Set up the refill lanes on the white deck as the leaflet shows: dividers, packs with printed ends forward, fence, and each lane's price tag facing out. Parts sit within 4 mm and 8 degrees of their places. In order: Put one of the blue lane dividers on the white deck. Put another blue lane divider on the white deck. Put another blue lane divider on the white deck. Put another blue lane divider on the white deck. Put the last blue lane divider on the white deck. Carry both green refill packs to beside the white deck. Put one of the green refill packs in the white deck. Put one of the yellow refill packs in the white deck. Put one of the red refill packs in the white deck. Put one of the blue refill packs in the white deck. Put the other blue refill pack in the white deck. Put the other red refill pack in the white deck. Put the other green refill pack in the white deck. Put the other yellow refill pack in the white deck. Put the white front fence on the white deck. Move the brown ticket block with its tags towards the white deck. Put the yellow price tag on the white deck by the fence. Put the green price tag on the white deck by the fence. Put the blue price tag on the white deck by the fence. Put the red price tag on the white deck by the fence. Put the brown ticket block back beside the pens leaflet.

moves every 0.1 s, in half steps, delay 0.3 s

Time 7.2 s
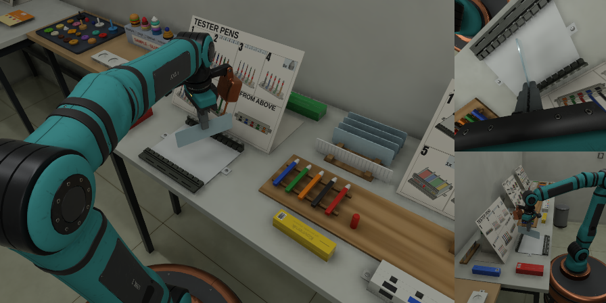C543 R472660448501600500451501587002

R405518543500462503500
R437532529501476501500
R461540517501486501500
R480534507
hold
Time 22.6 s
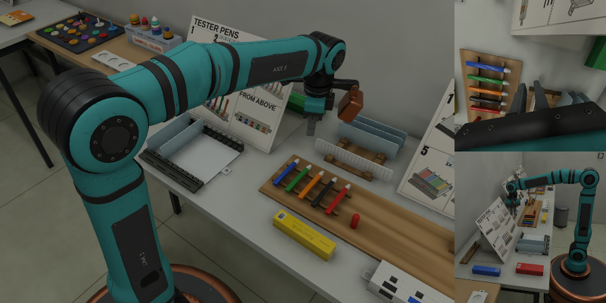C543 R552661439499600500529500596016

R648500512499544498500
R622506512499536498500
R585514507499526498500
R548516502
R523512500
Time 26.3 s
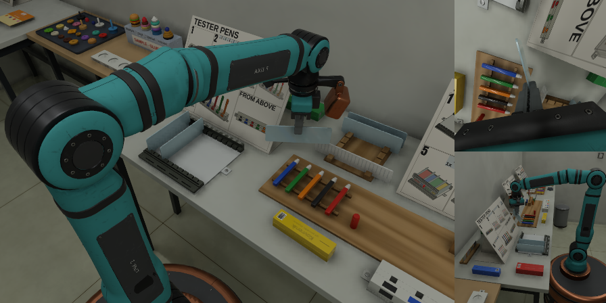C543 R536658435501600500510500599002

R345506515500442500500
R348506520500440502500
R346506525501438502500
R348506529501436503500
R348506531501436503500
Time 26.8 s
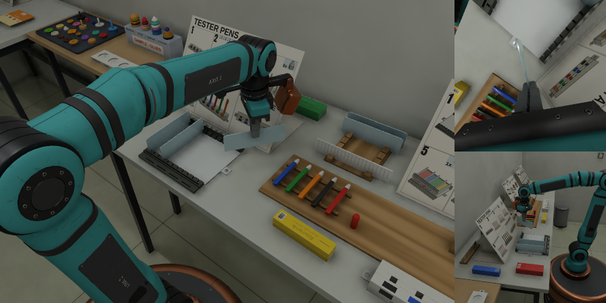C543 R507660436501600499474501597002

R352508532501438503500
R375512529501446503500
R403518522500458503500
R435530514501472501500
R460538508
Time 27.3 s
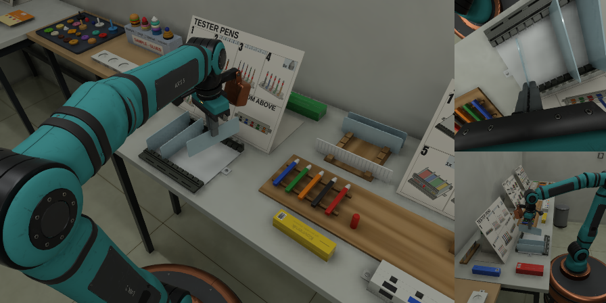C543 R479661441501600500438501578002

R478534506
hold
R496508501
hold
hold
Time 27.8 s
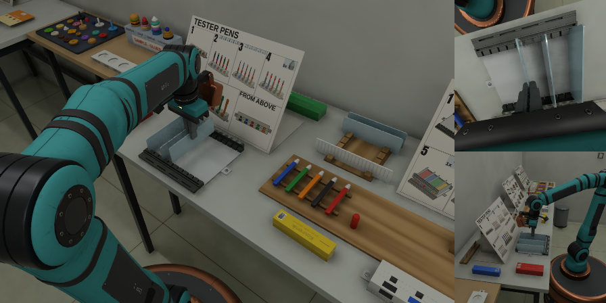C543 R466667444500600500424500565002

hold
R500502500
R501506502
R500508503
R497506503
R495502504
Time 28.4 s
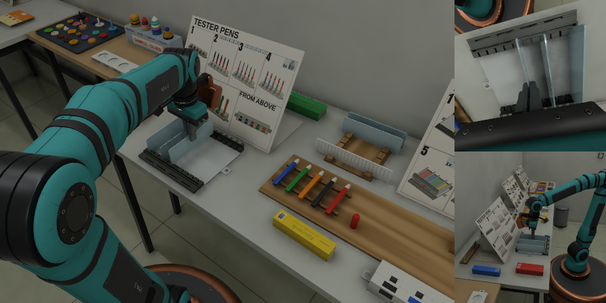C543 R466668444500600500424500565002

R493502504
R496504501
R499506498
R500508497
R500512497
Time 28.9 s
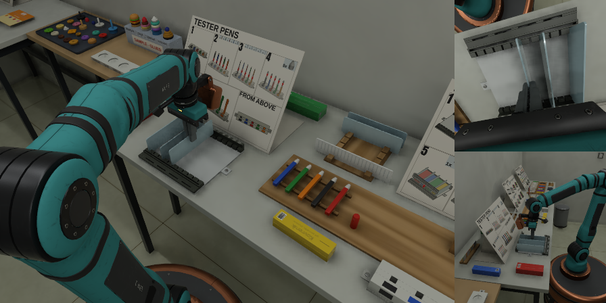C543 R465670445500600500424501565002

R500512497
hold
R499504498
hold
R499500498
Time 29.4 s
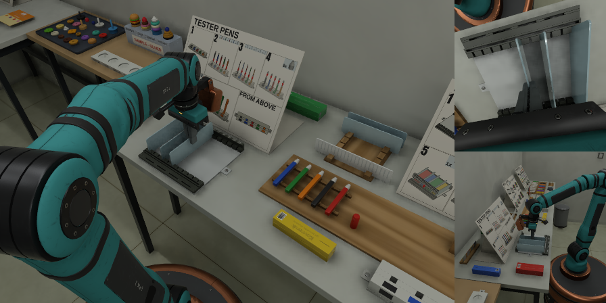C543 R465672445500600500424500565002

hold
hold
R499500498500500500514
hold
hold
hold
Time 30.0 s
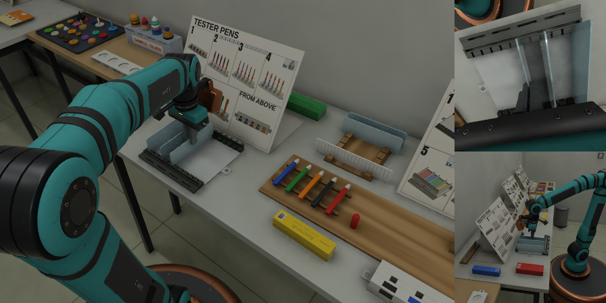C543 R465672445500600500424500564005

R500486497
R500464497
R507448496500504500500
R525448495500510500500
R552458490500522500500
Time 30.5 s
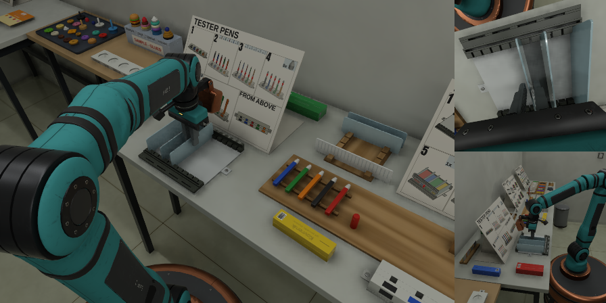C543 R465672445500600500424500564016

R589472484500536500500
R618480479500548500500
R639484474500556500500
R648486471498560499500
R653486473500562497500
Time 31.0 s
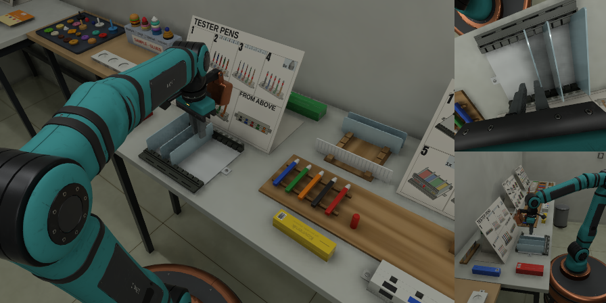C543 R474664444500600500432500573016

R655486476499562497500
R655486480499562497500
R657486485499560497500
R658486490499558497500
R658488496499556498500
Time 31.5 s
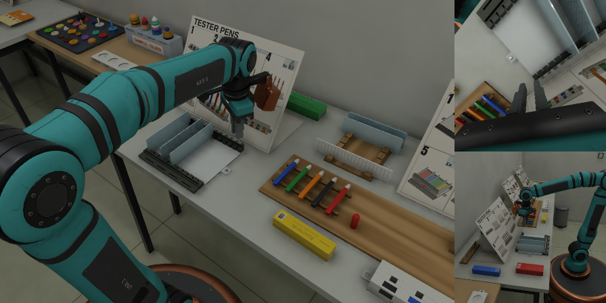C543 R501661439499600500464499593016

R658488503498554498500
R658488509500552498500
R658488516500550498500
R657490519500550498500
R655490524500548498500
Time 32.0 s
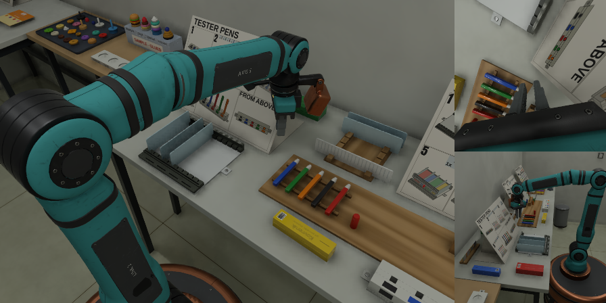C543 R531659438499600500501500600016

R656490524500548498500
R655490527500546498500
R654490526499546498500
R653490526499546498500
R647496525499546498500
